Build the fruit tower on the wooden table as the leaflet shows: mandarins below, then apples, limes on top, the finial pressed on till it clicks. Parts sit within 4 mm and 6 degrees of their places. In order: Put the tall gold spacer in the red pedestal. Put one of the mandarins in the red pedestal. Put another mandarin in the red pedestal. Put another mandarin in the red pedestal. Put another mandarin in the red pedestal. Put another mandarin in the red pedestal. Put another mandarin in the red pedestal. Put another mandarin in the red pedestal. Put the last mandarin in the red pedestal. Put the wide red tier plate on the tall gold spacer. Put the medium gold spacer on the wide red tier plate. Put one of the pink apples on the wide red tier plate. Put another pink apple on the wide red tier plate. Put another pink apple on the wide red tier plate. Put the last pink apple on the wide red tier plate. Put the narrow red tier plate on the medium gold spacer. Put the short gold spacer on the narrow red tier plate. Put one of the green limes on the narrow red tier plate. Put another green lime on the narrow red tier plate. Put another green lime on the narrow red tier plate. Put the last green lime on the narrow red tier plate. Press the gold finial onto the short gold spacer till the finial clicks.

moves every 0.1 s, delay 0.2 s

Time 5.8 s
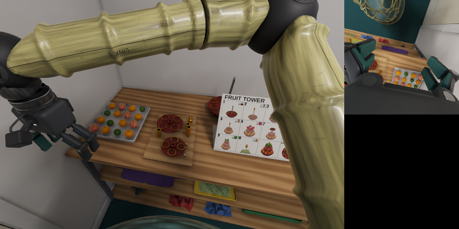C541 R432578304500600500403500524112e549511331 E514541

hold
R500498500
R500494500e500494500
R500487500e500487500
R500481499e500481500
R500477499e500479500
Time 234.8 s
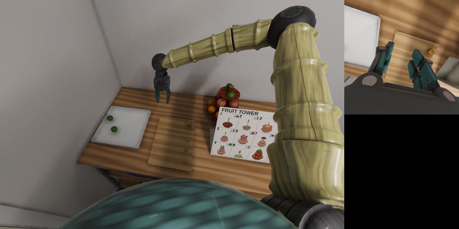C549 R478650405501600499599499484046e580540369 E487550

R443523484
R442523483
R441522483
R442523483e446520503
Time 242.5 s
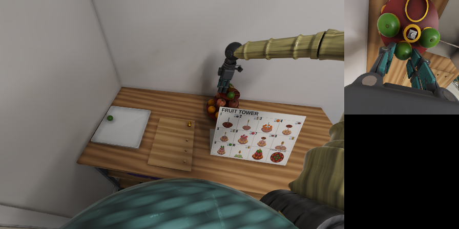C550 R574643427500600500485500401038e638539336 E487550

hold
hold
R499493500
R499486500
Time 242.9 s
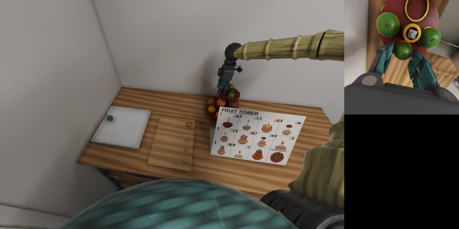C550 R575643427500600500485500401046e638539336 E487550

R495478499
R488475498
R473483498500499500500
R458496497500498500500
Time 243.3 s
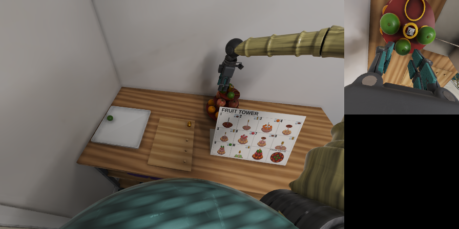C549 R572635427500600500485500401046e638536335 E487550

R447508495500498499500
R441513494500497500500
R439515494500497500500e465500527
R439516494500498500500
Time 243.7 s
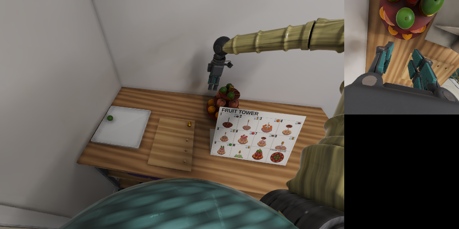C550 R552637425500600500488500401046e627532344 E487550

R439517494500498500500
R438516494500497501500
R438515494500497501500
R440515494500498501500
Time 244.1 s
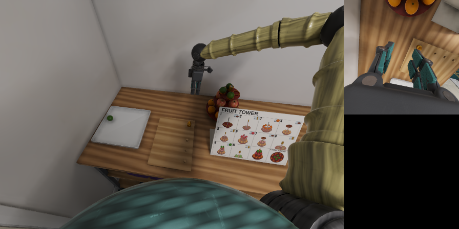C550 R526644422501600500492500400046e609532355 E487550

R440516494500498501500
R440516494501497500500e454510520
R439516494501497500500e453511518
R439516495500498501500
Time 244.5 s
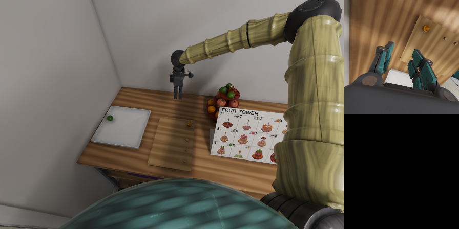C549 R500651420501600499495500400046e589535365 E487550

R440516494500498501500
R440516494501497501500
R441515495
R439516494500498500500
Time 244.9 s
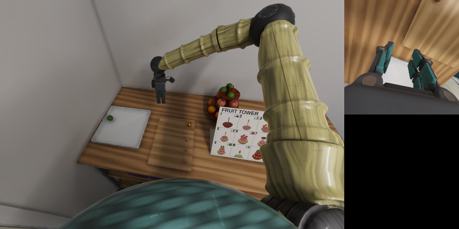C549 R474658417500600500499500400046e567540371 E487550

R439516494500497500500
R440516494501497501500
R441515495501498501500
R440516495501498500500
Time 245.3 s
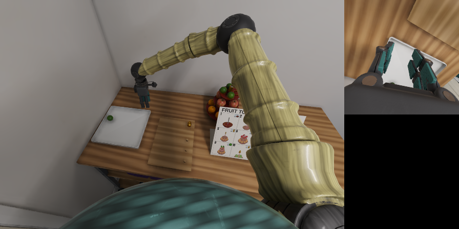C550 R448665415500600499503499400046e544548374 E487550

R440517494501497500500
R439516495
R440515495501498501500
R441516494501497501500
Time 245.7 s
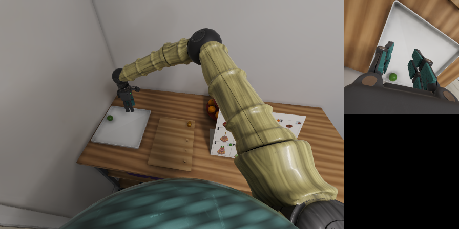C549 R422672412501600499506499400046e520558372 E487550

R444516495
R447514496501498500500
R460510497501498500500
R474506498
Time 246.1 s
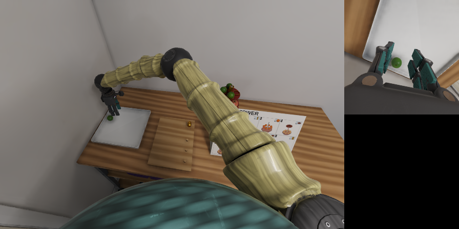C549 R397679410501600499510499400046e497572364 E487550

R489502501
hold
R501500501
hold
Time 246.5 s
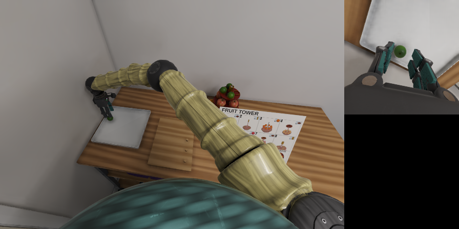C549 R390681409501600500510500401046e489576361 E487550

hold
hold
R501500500
R502501501
hold
